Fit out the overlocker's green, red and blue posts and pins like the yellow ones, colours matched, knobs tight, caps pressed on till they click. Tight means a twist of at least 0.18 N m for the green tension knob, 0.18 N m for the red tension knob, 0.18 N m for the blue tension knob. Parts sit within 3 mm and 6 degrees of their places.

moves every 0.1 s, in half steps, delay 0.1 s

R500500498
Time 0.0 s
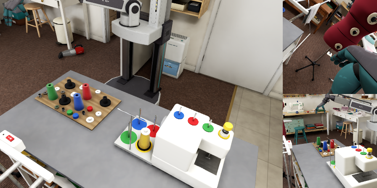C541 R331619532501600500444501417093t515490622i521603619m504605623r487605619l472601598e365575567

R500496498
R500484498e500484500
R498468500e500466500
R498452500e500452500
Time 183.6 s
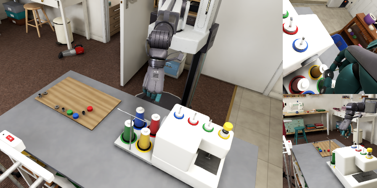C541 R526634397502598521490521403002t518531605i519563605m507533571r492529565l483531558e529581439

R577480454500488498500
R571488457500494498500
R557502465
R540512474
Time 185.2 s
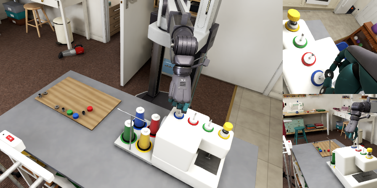C541 R544633387502598521495521402002t518531605i519563605m507533571r492529565l483531558e542580428

R496500501
hold
R498502500
R500504502
R498508502
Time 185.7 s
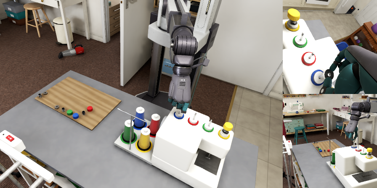C541 R544633387502598521495521402002t518531605i519563605m507533571r492529565l483531558e543581429

R498510500
R498514500
R498516500
R498518500
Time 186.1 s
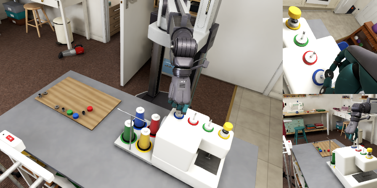C541 R544636387502598521495521402002t518531605i519563605m507533571r492529565l483531558e543583429

R498520500
R498524500
R498524500
R498520500
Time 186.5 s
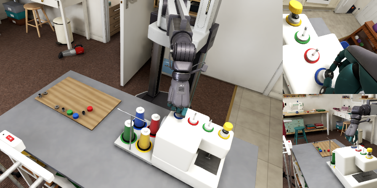C541 R544641387502598521495521402002t518531605i519563605m507533571r492529565l483531558e543587429

R498516498
R496510499
R496504501
hold
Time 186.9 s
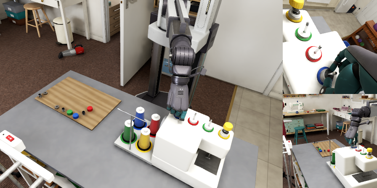C541 R544643387502598521495521402002t518531604i519563605m507533571r492529565l483531558e543589429

hold
Rt499502498i500498499r500500499l500501500
R498502500500498500500t500500501i500500501r500500499l500500499
Rt500499500i500501500r500500501l500500501
R498498500500500500500r500500501l500500501
R498480500t500498500i500502500r499500500
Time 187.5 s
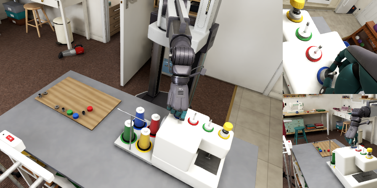C541 R544643387502598521496521402003t518530605i519564605m507533571r492529566l483531558e543589429

R496458501t500498500r500500499
R496444501t500495501i499505501m500500504r500500503l501500503
R492444501500502500500t499494501i498507501m500502508r500500505l500501505
R466460512500508500500t499495500m500502511r500500506l500501509
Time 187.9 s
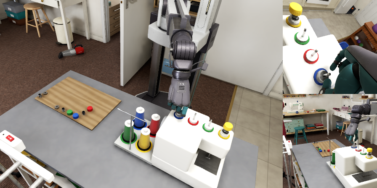C541 R544635387502598521496521402008t518527605i518567605m507533573r492529568l483531559e542580429

R433482522500512500500t499498499m499503510r500500505l500501505
R410504530498516500500m499502507r500501503l500501504
R400520534498516500500m500501503r499501503l500501502
R397532537500518502500m500501503l500501502
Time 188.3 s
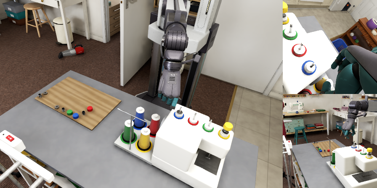C541 R530632392504598519486520403015t517523605i517572606m506535585r492529574l482532566e530580436

R399536537500518502500m500501502r500501502l500501502
R399536535498518502500r500501502
R399538535498518502500r500501502
R400540534498518502500l500500503
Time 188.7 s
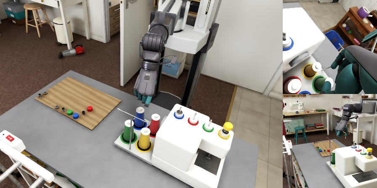C541 R509640400506598518474519405016t517523604i517572606m506536587r492531577l482533568e515587443

R401540536498518502500
R401542536498518502500
R401540536500518502500
R400540534500518502500
